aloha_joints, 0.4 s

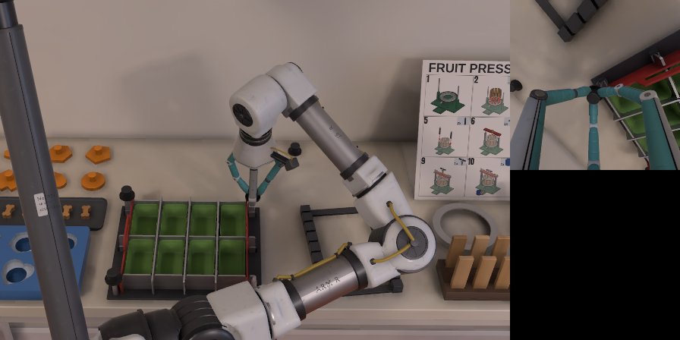R joints 8 95 55 113 -81 113 109, 487 -420 900, 22 -8 -97, -12 99 -11, 14, tips 0 -14 199, 9 5 195, -14 5 199. Torso joints 69. Base. Camera -563 -7 1980, 69 -27 -67, -34 -94 3
[0.138, 1.655, 0.966, 1.974, -1.406, 1.977, 1.904, 0.08, 0.000, -0.014, 0.199, 0.009, 0.005, 0.195, -0.014, 0.005, 0.199, 0.069, 0.000, 0.000, 0.000]

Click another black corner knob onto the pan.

[0.143, 1.663, 0.966, 1.973, -1.399, 1.981, 1.910, 0.00, 0.000, 0.002, 0.194, -0.006, -0.004, 0.191, 0.008, -0.006, 0.190, 0.070, 0.000, 0.000, 0.000]
